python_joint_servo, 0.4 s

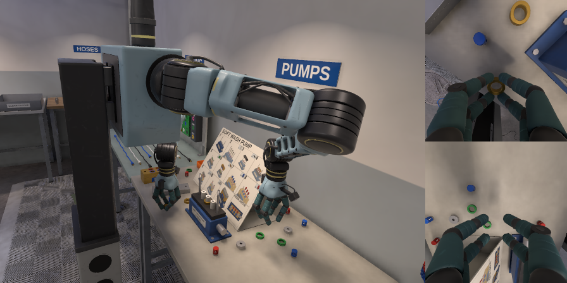R joints 84 56 -119 117 -110 62 67, 372 -219 936, 0 0 -100, -100 0 0, 22, tips 19 -19 131, 19 19 131, -19 19 131, -19 -19 131. L joints 62 29 -134 126 -149 67 71, 155 110 843, 0 0 -100, 64 -77 0, 6, tips 19 12 130, 19 -11 131, -19 -10 131, -19 10 131. Torso joints 833. Base. Camera -144 -723 1410, 48 82 -32, 87 -49 5
right.servo_j([1.464, 0.981, -2.069, 2.041, -1.920, 1.088, 1.163])
right.gripper.move(0.022)
right.move_thumb(0.019, -0.019, 0.131)
right.move_index(0.019, 0.019, 0.131)
right.move_middle(-0.019, 0.019, 0.131)
right.move_ring(-0.019, -0.019, 0.131)
left.servo_j([1.078, 0.502, -2.345, 2.198, -2.605, 1.175, 1.235])
left.gripper.move(0.006)
left.move_thumb(0.019, 0.012, 0.130)
left.move_index(0.019, -0.011, 0.131)
left.move_middle(-0.019, -0.010, 0.131)
left.move_ring(-0.019, 0.010, 0.131)
torso.move(0.833)
base.move(0.000, 0.000, 0.000)

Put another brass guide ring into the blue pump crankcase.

right.move_middle(-0.019, 0.018, 0.131)
left.servo_j([1.116, 0.496, -2.328, 2.239, -2.560, 1.200, 1.205])
left.gripper.move(0.004)
left.move_thumb(0.019, 0.011, 0.130)
left.move_index(0.019, -0.010, 0.130)
left.move_middle(-0.019, -0.009, 0.130)
left.move_ring(-0.019, 0.009, 0.130)
